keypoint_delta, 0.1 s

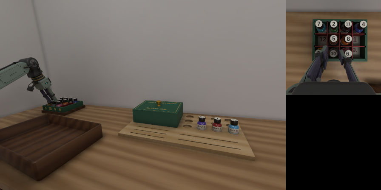R -606 199 887, 14 93 35, 92 0 -39, 32. Base. Camera 293, -1 23 97, 100 6 0

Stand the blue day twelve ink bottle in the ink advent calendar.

R527473488500500500500500500
